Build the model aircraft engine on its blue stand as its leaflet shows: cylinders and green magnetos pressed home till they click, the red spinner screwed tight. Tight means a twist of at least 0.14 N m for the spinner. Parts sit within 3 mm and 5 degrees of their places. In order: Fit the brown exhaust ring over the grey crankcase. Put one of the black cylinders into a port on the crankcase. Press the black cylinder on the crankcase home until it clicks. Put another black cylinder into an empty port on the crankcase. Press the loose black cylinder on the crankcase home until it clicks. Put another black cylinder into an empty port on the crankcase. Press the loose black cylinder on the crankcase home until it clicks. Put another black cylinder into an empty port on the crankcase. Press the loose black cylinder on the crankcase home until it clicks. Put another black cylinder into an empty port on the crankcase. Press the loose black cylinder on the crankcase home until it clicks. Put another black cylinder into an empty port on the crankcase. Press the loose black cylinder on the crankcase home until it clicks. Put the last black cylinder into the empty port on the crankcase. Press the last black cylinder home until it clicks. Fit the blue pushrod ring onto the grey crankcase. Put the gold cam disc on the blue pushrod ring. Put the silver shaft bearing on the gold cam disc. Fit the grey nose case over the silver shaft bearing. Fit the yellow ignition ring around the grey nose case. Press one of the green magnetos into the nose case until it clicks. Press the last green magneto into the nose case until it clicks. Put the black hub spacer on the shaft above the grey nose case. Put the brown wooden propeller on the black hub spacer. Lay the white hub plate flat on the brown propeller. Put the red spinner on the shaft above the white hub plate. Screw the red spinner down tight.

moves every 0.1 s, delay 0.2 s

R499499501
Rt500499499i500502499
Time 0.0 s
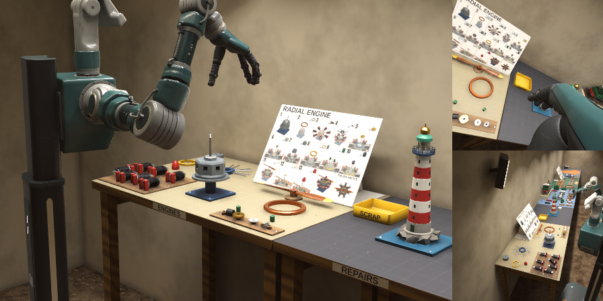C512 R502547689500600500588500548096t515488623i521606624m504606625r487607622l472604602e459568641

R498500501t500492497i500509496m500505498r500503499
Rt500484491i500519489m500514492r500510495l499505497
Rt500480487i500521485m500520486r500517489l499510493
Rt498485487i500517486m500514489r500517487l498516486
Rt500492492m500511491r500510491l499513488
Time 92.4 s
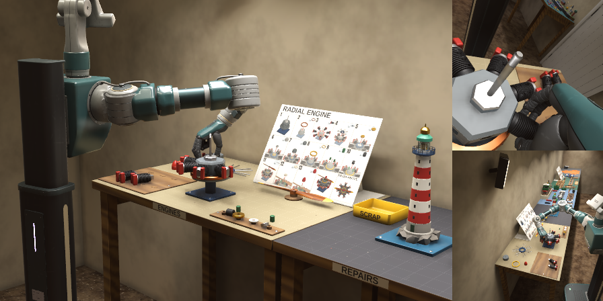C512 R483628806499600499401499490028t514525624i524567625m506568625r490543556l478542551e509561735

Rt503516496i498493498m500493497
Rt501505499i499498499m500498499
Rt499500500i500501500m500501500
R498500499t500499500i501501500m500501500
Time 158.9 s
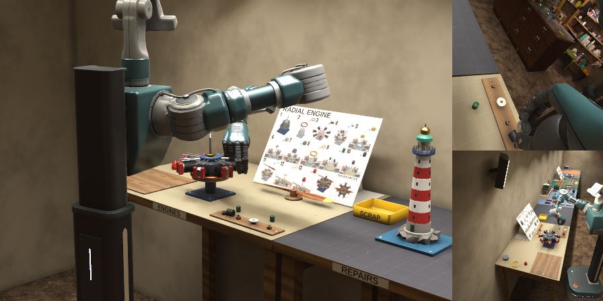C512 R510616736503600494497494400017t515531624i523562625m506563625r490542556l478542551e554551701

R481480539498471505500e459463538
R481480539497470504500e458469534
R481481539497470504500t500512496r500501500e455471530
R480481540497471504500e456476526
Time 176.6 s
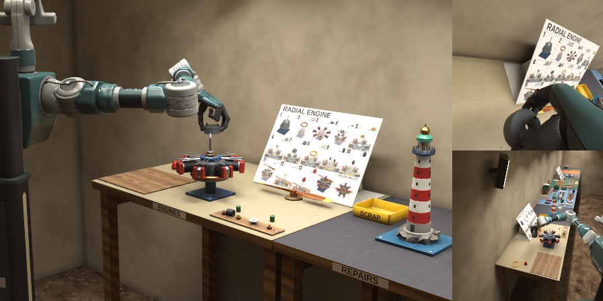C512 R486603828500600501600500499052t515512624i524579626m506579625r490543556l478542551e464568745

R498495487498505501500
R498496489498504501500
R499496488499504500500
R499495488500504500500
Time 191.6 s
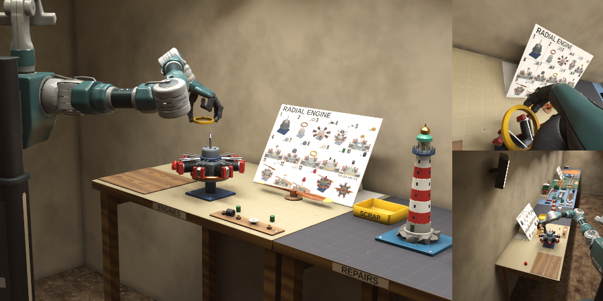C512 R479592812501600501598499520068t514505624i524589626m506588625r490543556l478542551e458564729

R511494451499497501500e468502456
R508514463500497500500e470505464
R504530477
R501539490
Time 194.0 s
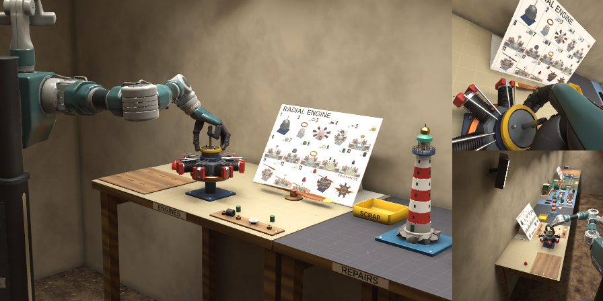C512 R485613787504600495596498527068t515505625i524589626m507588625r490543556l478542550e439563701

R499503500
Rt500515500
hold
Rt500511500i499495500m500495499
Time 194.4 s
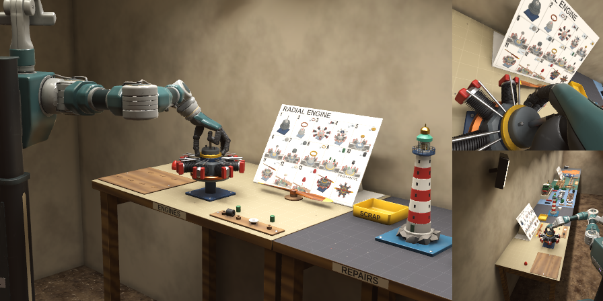C512 R485617787504600495596498527068t515505625i524589626m507588625r490543556l478542550e439563701

R499499501t500504500i500498500m500498500
R499498501t500499500i500501500m500501500
Rt500499500i500501500m500501500
R499497500t500499500i500502500m500502500
R499491500t500498500i500503500m500502500e500502501
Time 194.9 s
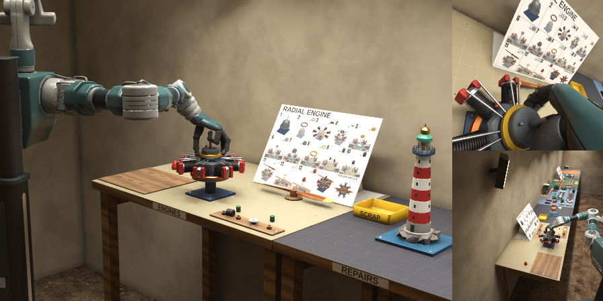C512 R486616787504600495596498526070t515504625i524589626m507589625r490543556l478542550e440563701

R499482501t500495500i500506500m500506500r500499501l500499501e500502500
R499470501t500494500m500507500r500499502l501497503e501503501
R500460500499501500500m500505500r500498506l500499504e503501502
R503456494499504500500t500498500i500502500r500499504l501498504e502498501
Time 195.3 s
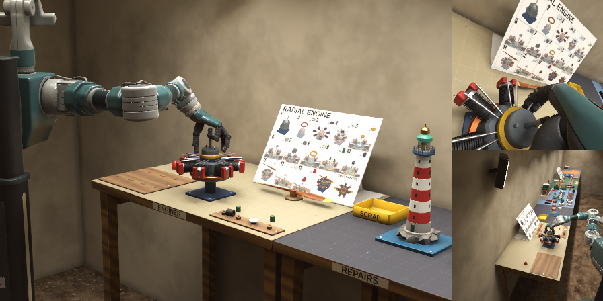C512 R486614787504600495596498526075t515502625i524592626m507591625r490543556l478542551e439563701

R506462486500509500500l501499505e500498500
R513486472501519500500r500500502e494499494
R519512460501527500500l500501503e489497490
R522526453501530501500r500500502l500500502e487499488
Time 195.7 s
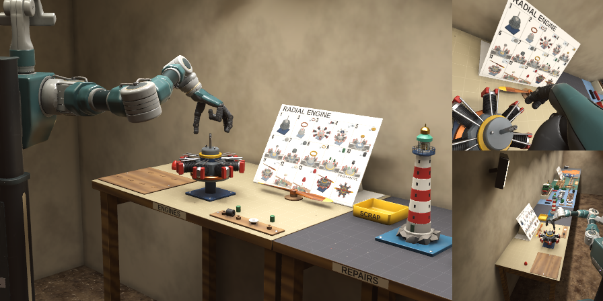C512 R487597785504600494597497522086t515496624i524597626m507597625r490541561l478539555e440563702

R522527453502531500500r500500502e489501490
R522527454502531499500r500500502e492501493
R521527454501530499500r500500502e495500496
R520530456501529500500e499502499
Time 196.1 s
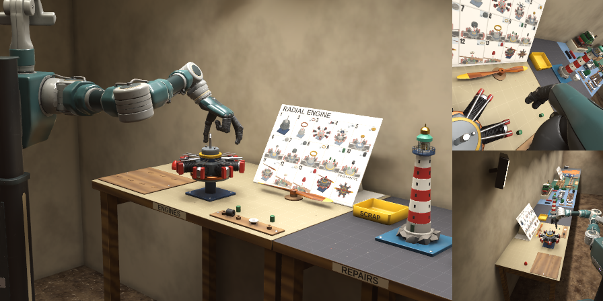C512 R496604765500600496598499478086t515496624i524598626m507597625r490541564l478539559e435563697

R518534461501527500500e503505502
R514537471501520499500e505507504
R509538482500512499500e504507502
R503531491500506499500e505505504
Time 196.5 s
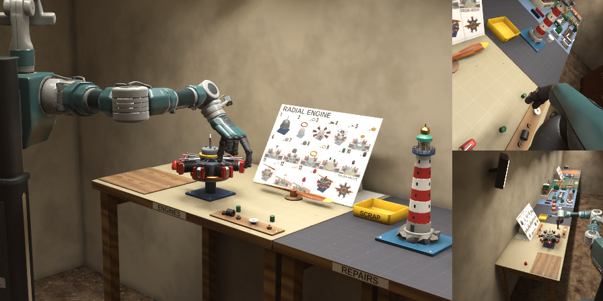C512 R506617746499600499579500439086t515496624i524598626m507597625r490541565l479539559e434564696

R500522498e503503502
R499511500
hold
R499500501
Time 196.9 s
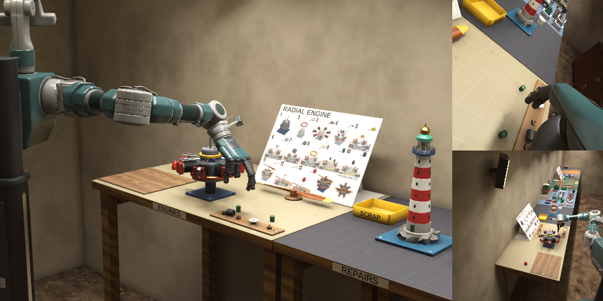C512 R508631741500600500571500430086t515496625i524598626m507597625r490541565l479539559e435566697

hold
Rt500502500i499498500m500497500
R499502501t500508500i499492500m500492500
R499504501t500511500i500489500m500488500
R499506501t500511500i500489500m500488500
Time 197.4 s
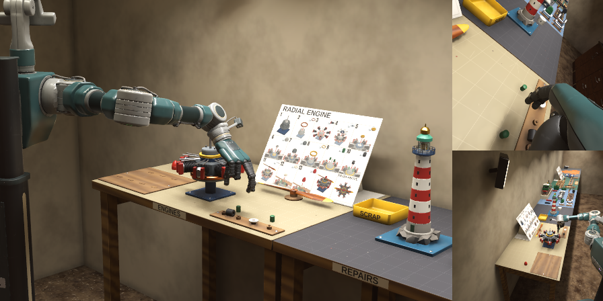C512 R509632741500600500572500430085t515497625i524597626m507597625r490541565l479539559e435566697

R499506501t500511500i500489500m500488500
R500506501t500510500i500489500m500488500
R500505501t500510500i500489500m500488500
R499505501t500509500i500489500m500495500
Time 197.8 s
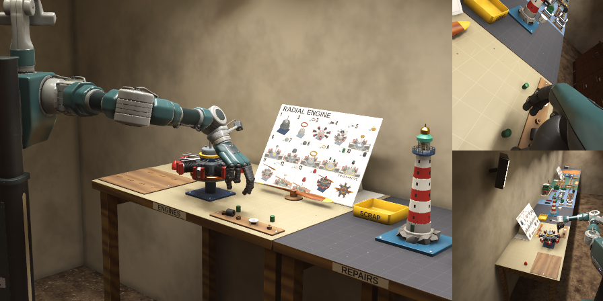C512 R509634741500600500572500430053t515512625i524581626m507580625r490541565l479539559e436567698

R499506500t500509500i500494500m500495500
R499506500t500503500i500496500m500496500
R500506501500501500500m500499500
R500506501t500504499i500496499m500498499
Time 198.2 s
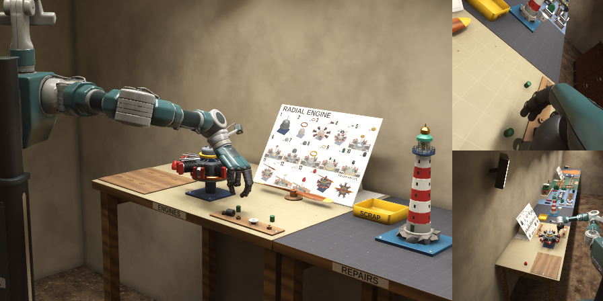C512 R509637741500600500572500430033t515522625i524570626m507571625r490541565l479539559e436567698

R499508501t500503500i500499500m500499500e503506502
R499513501t500504499i500498499m500498499
R499518501t499500500i500501500m500500501
R499520501t500499500
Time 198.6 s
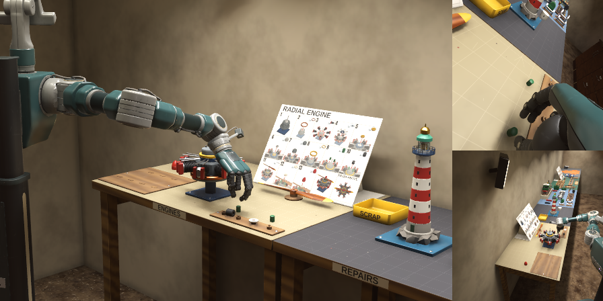C512 R509640741500600500571500430026t515526624i524566625m507568625r490541565l479539559e437568699

R499519500
R499511500
hold
R499499501m500500499
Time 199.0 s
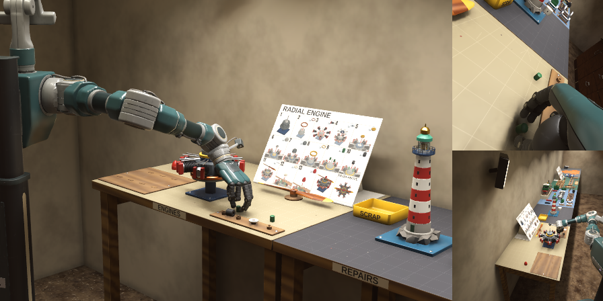C512 R509649741499600500571500430027t515526624i524567625m507568626r490541565l479539559e439569701

hold
Rt500502500i500498500m500496500
Rt500505500i500496500
Ri500495500m500495500
Rt500504500i500495500m500494500
Rt500504500i500495500m500495500
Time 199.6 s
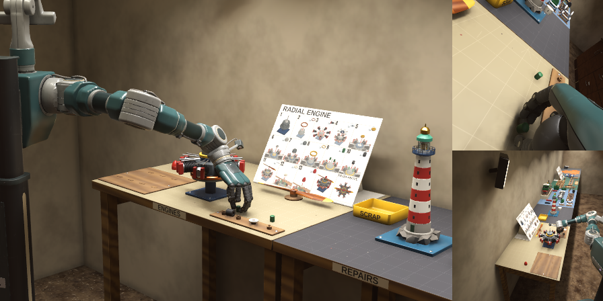C512 R509649741500600500571500430022t515528624i524565625m507565626r490541565l479539559e439569701

Ri500495500m500495500
Rt500504500i500495500m500494500
Rt500504500i500495500m500494500
Rt500499500m500499500
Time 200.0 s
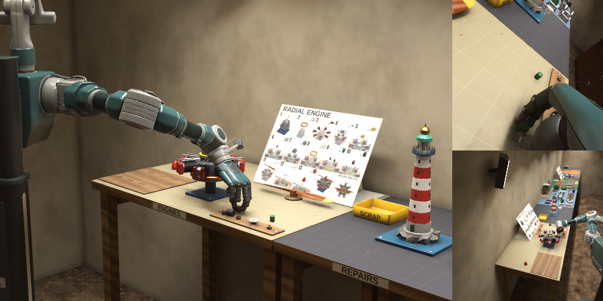C512 R509649741500600500571500430011t515533624i524559625m507559626r490541565l479539559e439569701

Rt500505498i499498499m500498498
Rt501510497i499497499m499497498r500500498l500501498
Rt501512497i499497499m499496498r500500497l501500497
R499499501t501508498r500500497l501501497
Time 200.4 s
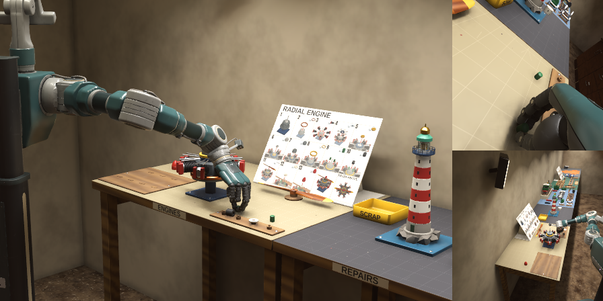C512 R509649741500600500571500430009t515532625i524556626m507556626r490541565l479539559e439569701

R499493501t500507498i499495498r500500497l501501498e500503499
R499484500r500500497l500500498e496502496
R499472501500499499500l500500498
R498462503500498499500r500500497l500500498
